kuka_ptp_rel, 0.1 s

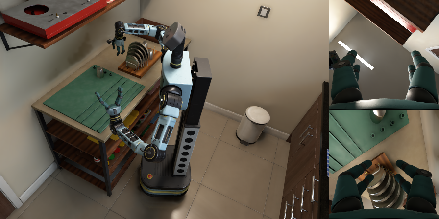R joints 63 83 -53 104 -105 97 -104, 448 -475 1063, 13 -21 -97, 52 -82 25, 50, tips 19 -33 131, 19 33 131, -19 33 131, -19 -33 131. L joints 16 51 -48 112 37 68 -71, 412 133 1190, 23 -45 86, 90 43 -2, 112, tips 19 66 131, 19 -66 131, -19 -66 131, -19 66 131. Torso joints 747. Base. Camera 193 1150 2128, -7 -69 -72, -100 0 10

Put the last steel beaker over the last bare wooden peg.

R: PTP_REL {A1 1.93, A2 -5.05, A3 -1.77, A4 -6.09, A5 -0.58, A6 0.21, A7 0.42}
R: GRIP(50.8)
L: PTP_REL {A1 -0.03, A2 0.04, A3 0.02, A4 0.07, A5 0.02, A6 -0.01, A7 -0.03}
